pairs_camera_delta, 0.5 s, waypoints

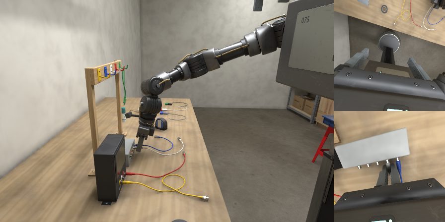R -124 166 942, -27 92 29, 2 -29 96, 9. L 235 -251 482, -1 95 30, -3 -30 95, 110. Base. Camera 479, 1 -95 -30

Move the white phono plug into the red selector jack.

R: position x=+29 y=+0 z=-2 grip=-9 | L: position x=+1 y=+0 z=+0 rotation rx=+0.0 ry=+0.0 rz=+0.1 | base forward=+0 left=+0 turn_left=+0.0
